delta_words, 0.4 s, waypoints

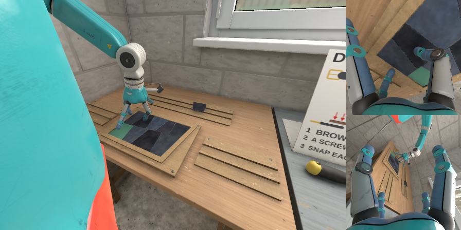R 262 106 -9, -84 7 54, 51 -27 82, 126, tips 0 -73 123, 72 0 123, 0 72 123, -72 0 123. L -138 287 417, -9 99 5, 88 11 -47, 56, tips 0 35 123, 96 0 109, 0 -34 124, -94 0 111. Base. Head 54 34. Camera 312, 0 57 82, 100 0 0

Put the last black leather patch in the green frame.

R right 0 L up 7 near 1 tipaway 0 close 1t500499500i499500500m500500500r498500498 B500500500
